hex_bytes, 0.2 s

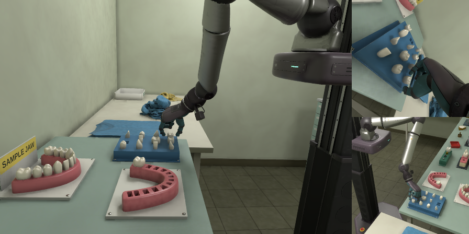R -8 300 914, -2 89 45, -100 0 -5, 24, tips 15 20 124, 15 74 125, 7 43 74, -10 40 66, -21 39 59. Base. Camera 352, 1 24 97, 100 -4 0

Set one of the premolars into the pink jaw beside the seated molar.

80D81081F800800800D477FF8458008017C2800800800800800800800800800800800800800
